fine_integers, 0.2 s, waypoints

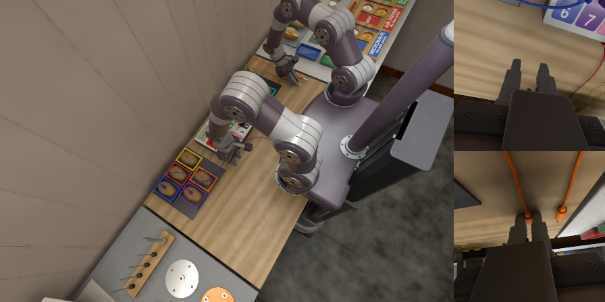R 288 -322 18, -63 -2 -78, 2 -100 0, 12. L 295 210 117, -20 -2 -98, 10 -100 0, 25. Base. Camera 49 451 1017, 30 -26 -92, -83 -54 -12
28827,-32215,1812,29534,351,-10448,1157,29515,20956,11699,31120,1537,-3206,2548,0,0,0

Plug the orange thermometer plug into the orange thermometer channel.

29052,-32154,3245,29749,70,-9882,1,29562,20902,11706,31124,1538,-3216,2548,6,1,-1
